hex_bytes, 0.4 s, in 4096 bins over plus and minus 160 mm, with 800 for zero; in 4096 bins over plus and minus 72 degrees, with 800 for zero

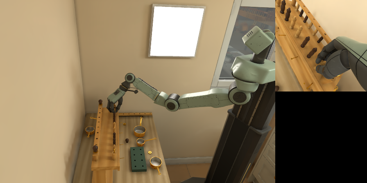R -119 859 1171, -6 100 -3, -81 -6 -58, 3, tips 20 46 147, 31 67 148, 8 70 149, -13 52 67. Base. Camera 1147, 3 51 86, 100 -5 0

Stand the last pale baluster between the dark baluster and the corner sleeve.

7FF8057C9867802801F427EB6CE87881D8898358068B8851800800800800800800
